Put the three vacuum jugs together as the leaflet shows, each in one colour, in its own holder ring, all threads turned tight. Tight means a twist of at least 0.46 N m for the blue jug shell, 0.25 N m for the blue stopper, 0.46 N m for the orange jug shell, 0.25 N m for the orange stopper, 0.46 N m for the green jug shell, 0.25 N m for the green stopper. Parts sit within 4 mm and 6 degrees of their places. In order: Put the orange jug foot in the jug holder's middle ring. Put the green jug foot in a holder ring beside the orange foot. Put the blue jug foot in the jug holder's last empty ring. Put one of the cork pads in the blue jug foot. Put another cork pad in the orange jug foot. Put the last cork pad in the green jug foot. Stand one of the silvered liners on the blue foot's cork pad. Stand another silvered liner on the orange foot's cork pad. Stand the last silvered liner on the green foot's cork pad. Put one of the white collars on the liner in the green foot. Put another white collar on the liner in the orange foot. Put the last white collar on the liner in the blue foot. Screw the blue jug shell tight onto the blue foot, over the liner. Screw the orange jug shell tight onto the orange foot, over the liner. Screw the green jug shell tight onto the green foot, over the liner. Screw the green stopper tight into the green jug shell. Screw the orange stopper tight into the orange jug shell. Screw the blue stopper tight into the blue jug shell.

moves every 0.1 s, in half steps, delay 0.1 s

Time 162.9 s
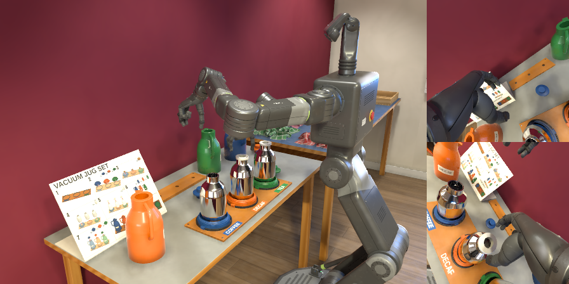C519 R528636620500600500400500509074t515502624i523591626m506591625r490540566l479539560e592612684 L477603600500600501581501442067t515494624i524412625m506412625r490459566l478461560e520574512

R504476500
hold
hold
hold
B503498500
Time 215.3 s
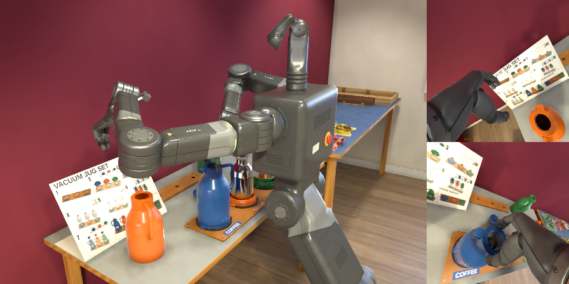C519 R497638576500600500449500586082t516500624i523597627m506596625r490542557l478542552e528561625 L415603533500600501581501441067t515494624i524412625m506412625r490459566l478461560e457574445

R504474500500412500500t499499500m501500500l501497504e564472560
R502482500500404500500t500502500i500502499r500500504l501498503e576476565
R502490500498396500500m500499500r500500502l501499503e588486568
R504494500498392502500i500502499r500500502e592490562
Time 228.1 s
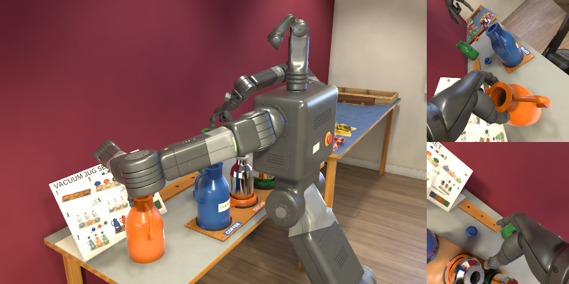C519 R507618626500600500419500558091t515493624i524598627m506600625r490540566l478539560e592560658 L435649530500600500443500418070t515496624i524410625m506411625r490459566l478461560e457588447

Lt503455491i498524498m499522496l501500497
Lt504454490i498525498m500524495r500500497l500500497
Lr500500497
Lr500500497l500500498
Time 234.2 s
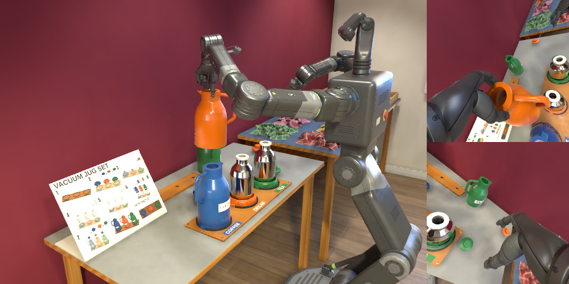C519 R585618695500600500419500559091t515493624i524598627m506600625r490540566l478539560e670560727 L496574612500600500524500403067t515494625i524412625m506412625r490458556l478458551e528564528

L554516509500472500500
L569524514500460500500
L579530519500450500500
L583532521500444500500
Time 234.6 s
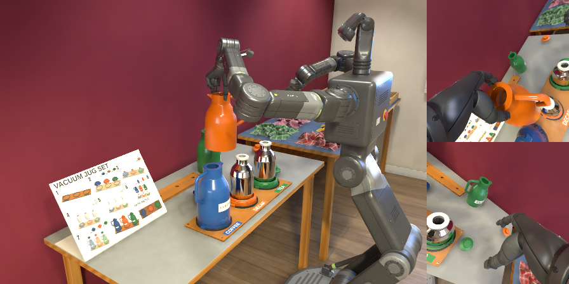C519 R585618695500600500419500559091t515493624i524598627m506600625r490540566l478539560e670560727 L508579615500600500545500411067t517494625i523412625m506413625r490457556l478458551e529565524

L581530521500446500500
L573526519500454500500
L561524516500464498500t501454489m501522495
L545518511500476498500
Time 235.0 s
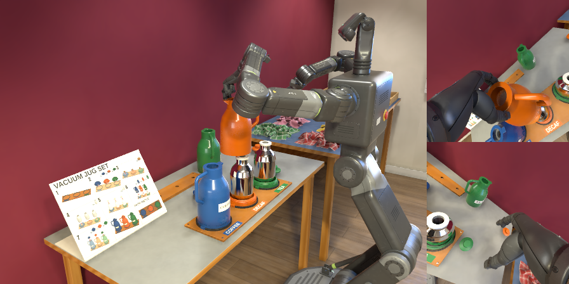C519 R585618695500600500419500559091t515493624i524598627m506600625r490540566l478539560e670560727 L523586619499600500574500432067t517494625i523412625m506413625r490457556l478458551e528563528

L530510506500486500500e497486518
L516502501
L508498500
hold
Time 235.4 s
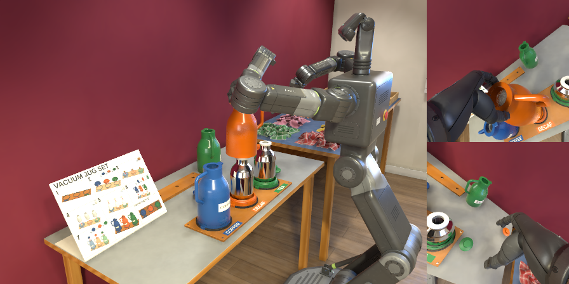C519 R585618695500600500419500559091t515493624i524598627m506600625r490540566l478539560e669560727 L529588620499600500579500439067t516494625i523412625m506413625r490457556l478458551e527560532

hold
hold
hold
hold
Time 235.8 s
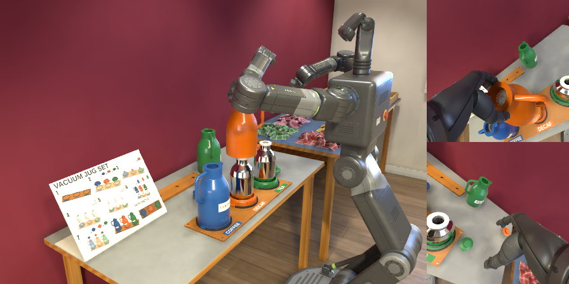C519 R585618695500600500419500559091t515493624i524598627m506600625r490540566l478539560e669560727 L529588621500600500579500439067t516494625i523412625m506412625r490457556l478458551e527560532

hold
hold
L502510498500498498500t501455489
L500524496502494498500
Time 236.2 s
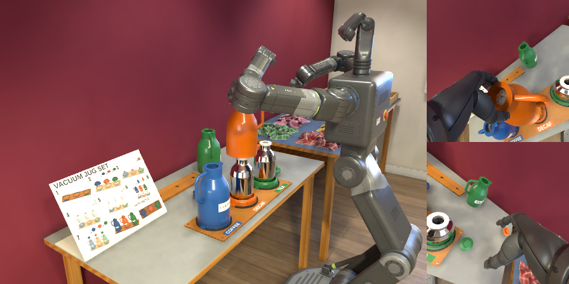C519 R585618695500600500419500559091t515493624i524598627m506600625r490540566l478539560e670560727 L529588621500600500579500439067t516494625i523412625m506412625r490457556l478458551e527560532

L498538494502490498500
L499546492502486498500
L500556492502482498500
L500564494502478498500
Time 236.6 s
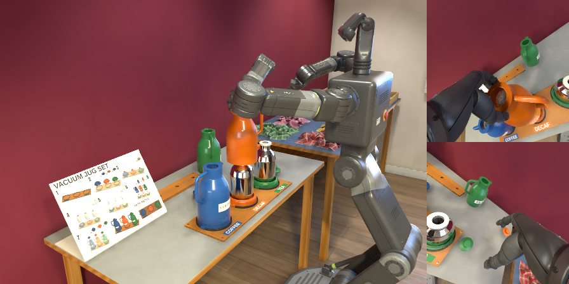C519 R585618695500600500419500559091t515493624i524598627m506600625r490540566l478539560e670560727 L528597620501600501584499446067t514494624i523412625m506412625r490457556l478458551e527564531

L502572496502474500500
L502576498500470500500
L502574500500470500500e490524529
L502574500500470500500e490524531
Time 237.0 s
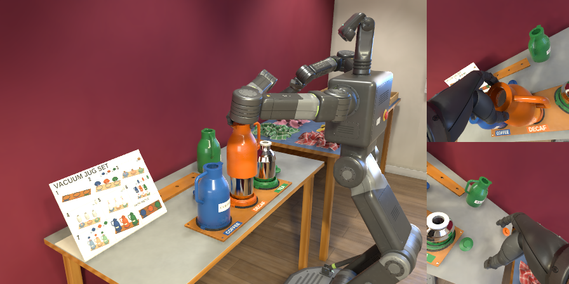C519 R585618695500600500419500559091t515493624i524598627m506600625r490540566l478539560e670560727 L528613619502600502593499463067t514494624i523412625m507412625r490457556l478458551e525570533

L504574500500474500500t504454490m500522496e492528530
L504572498500476500500e492536526
L502564498500482500500e495530520
L502556498500486500500
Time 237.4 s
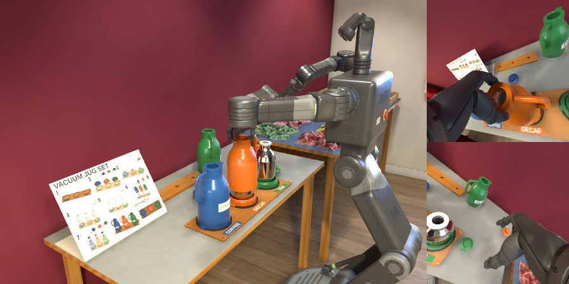C519 R585618695500600500419500559091t515493624i524598627m506600625r490540566l478539560e669560727 L528629619501600503598499481067t514494624i523412625m506412625r490457556l478458551e523576539

L502546498
L502536498
L502526498
L502516500
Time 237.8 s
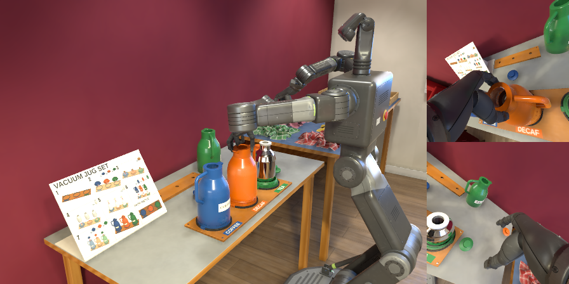C519 R585618695500600500419500559091t515493624i524598627m506600625r490540566l478539560e669560727 L528639619501600502599499485067t514494624i523412625m506412625r490457556l478458551e523581541

L502506500t505454489
hold
hold
L502500498500520500500
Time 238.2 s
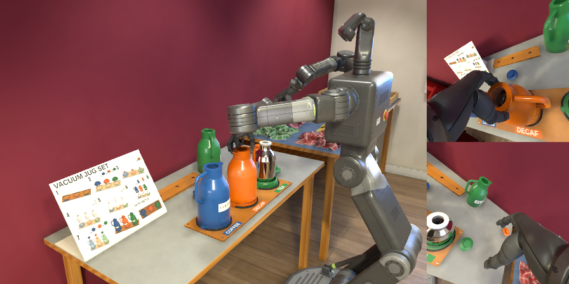C519 R585618695500600500419500559091t515493624i524598627m506600625r490540566l478539560e670560727 L528640619501600503599499485067t514494624i524412625m506412625r490457556l478458551e523582542

L502500500498544500500
L502500500498570500500e516486435
L502500500498588502500
L502500500500598502500
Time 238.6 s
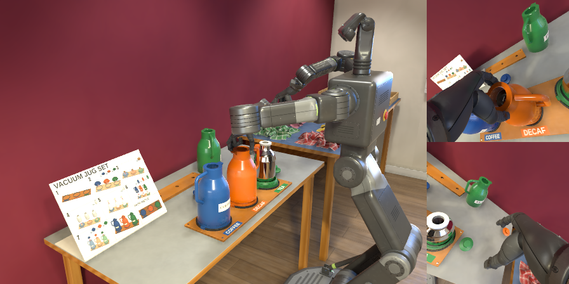C519 R585618695500600500419500559091t515493624i524598627m506600625r490540566l478539560e670560727 L528640620501600501587499451067t516494624i523412625m506413625r490457556l478458551e525581534

L502500502500600500500e526482434
L502500502500592500500
L502500502500582500500e510476475
L502500502502576500500
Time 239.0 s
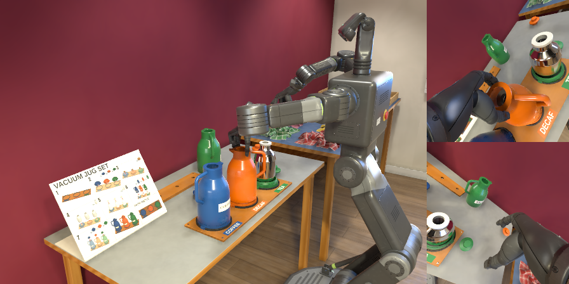C519 R585618695500600500419500559091t515493624i524598627m506600625r490540566l478539560e670560727 L528640620500600499538500408067t516494624i523412625m506413625r490457556l478458551e529578521

L502500502502576498500
L502500502500574498500
L504500502500570500500
L504500502500562500500t502454489
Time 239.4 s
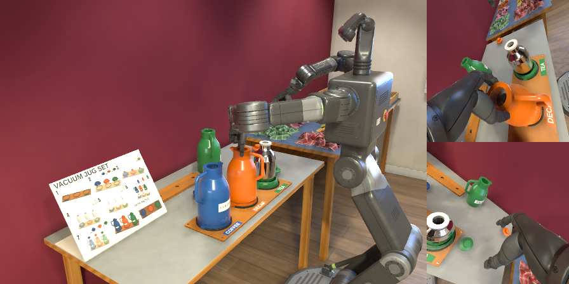C519 R585618695500600500419500559091t515493624i524598627m506600625r490540566l478539560e670560727 L528640620500600500487500401067t516494624i523412625m506413625r490457556l478458551e530575521

L506500502500542500500
L504498502500520500500
hold
L504498500500502500500
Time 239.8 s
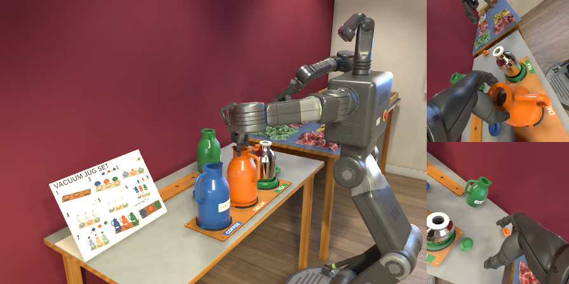C519 R585618695500600500419500559091t515493624i524598627m506600625r490540566l478539560e670560727 L528640620500600500463500407067t516494624i523412625m506413625r490457556l478458551e528577524

Lt501454489
hold
L504500500t500467495i499517499m501515497
L506500498t500490500i500505500m500505500
L506500496t501500500i500499500m500499500
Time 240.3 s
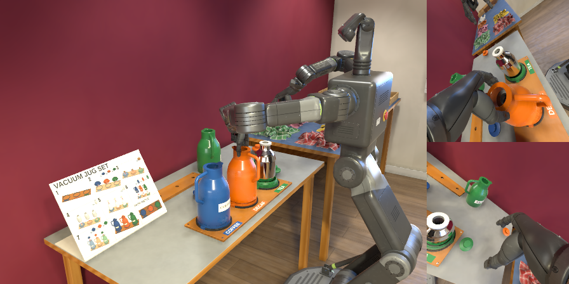C519 R585618695500600500419500559091t515493624i524598627m506600625r490540566l478539560e670560727 L528641620500600500463500407067t516495624i523412625m506413625r490457556l478458551e528577524

Lt501501500i500498500m500499500
L504498496500498500500t501501500i500498500m500498500
L504490498500492500500t501501500i500498500m500498500
L502480498500484500500t501505500i500494500m500494500r500501502l500501501
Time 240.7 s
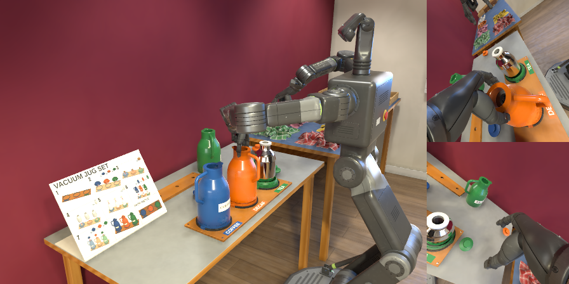C519 R585618695500600500419500559091t515493624i524598627m506600625r490540566l478539560e670560727 L529641620500600500463500407073t515498624i523410625m506410625r490457556l478458551e528577524

L500470500500474500500t500509499i500489500m501488499r500500504l500502504
L500464500500466500500t499510500i500488500m501488500r500501503l500501503e511476483
L502464500500456502500t499506500i500494500m501494500r500501506l501501505
L502468500500444502500t499501500i501500500m500501500
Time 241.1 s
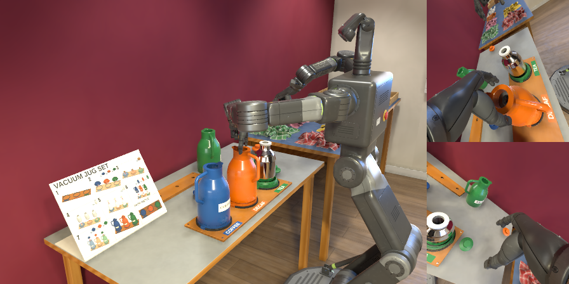C519 R585618695500600500419500559091t515493624i524598627m506600625r490540566l478539560e670560727 L529636620501600500480500402092t516506624i523399625m506399625r490458559l478460554e529574521

L502480498500434500500i500503500m500502500r500501505l500500503
L502490498500428500500t500499500i500502500r500500502l500500502
L502496500500422500500r500500502l500500502
L502498502500416500500r500500501
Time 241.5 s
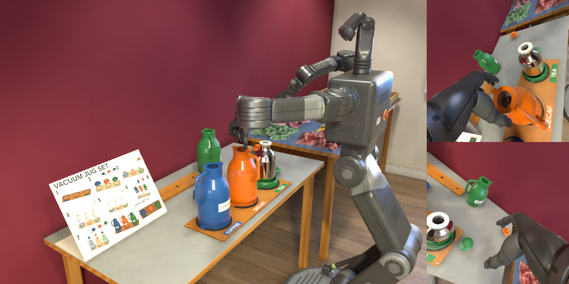C519 R585618695500600500419500559091t515493624i524598627m506600625r490540566l478539560e669560727 L529632619500600499524499403093t515507624i524400625m506399625r490460565l478460558e531572519

L500498502500408500500
L500498502500402502500
L500498502500398502500
L500498502500394502500e471498614
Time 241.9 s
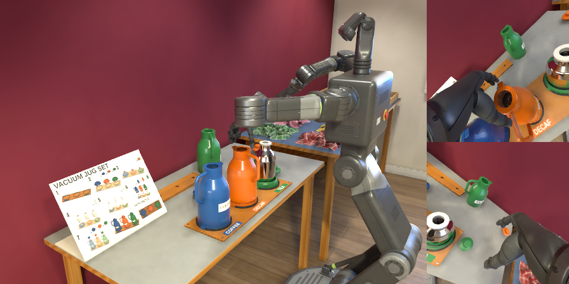C519 R585618695500600500419500559091t515493624i524598627m506600625r490540566l478539560e669559727 L529632620501600500577499436093t515507624i524399625m506399625r490459566l478460559e527572528

L502500500500392500500
Re500502500 L502506500498398500500e485496611
L504514500498406500500e495478608
L502520498498414500500e502458592
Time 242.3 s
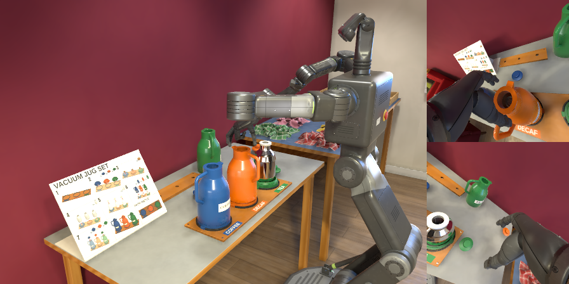C519 R585618695500600500419500559091t515493624i524598627m506600625r490540566l478539560e669560727 L529632620500600501600500504093t515507624i524399625m506399625r490459566l478460559e522573549

L502524498498420500500e507458581
L500526496498422500500e511466573
L500524498498426500500e512466561
L500520498500440500500e509486543
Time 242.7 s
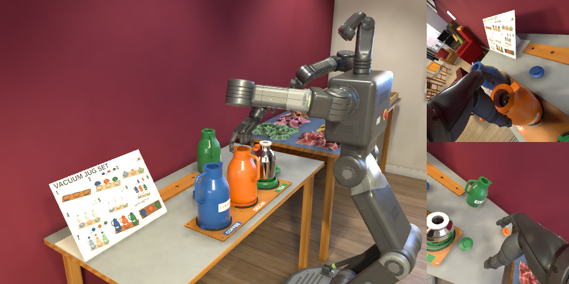C519 R585618696500600500419500559091t515493624i524598627m506600625r490540566l478539560e669560727 L529637620500600500580500559093t515507624i524399625m506399625r490459566l478460559e523565566

L502512498500456500500e506496528
L502506496500474500500e503498514
hold
hold
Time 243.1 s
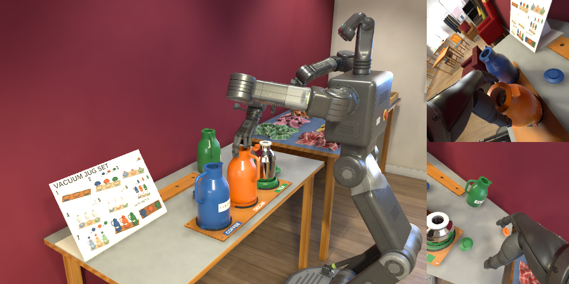C519 R585618696500600500419500559091t515493624i524598627m506600625r490540566l478539560e670560727 L529641620500600500556500583093t515507624i524399625m506399625r490459566l478460559e524563573

hold
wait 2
L500500496
hold
hold
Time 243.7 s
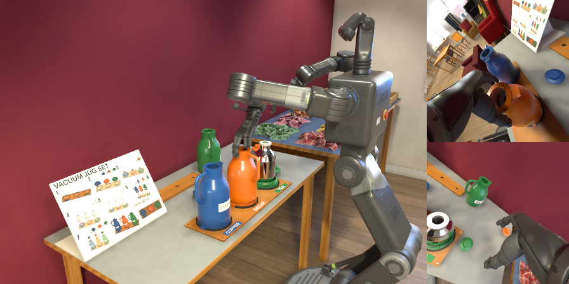C519 R585618696500600499419500559091t515493624i524598627m506600625r490540566l478539560e670560727 L529641620500600500556500583093t515507624i524399625m506399625r490459566l478460559e524563573

L500498498
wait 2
Lt500494500i500505500m500505500
hold
Lt500494500i500505500m500505500
Lt500494500i500505500m500505500
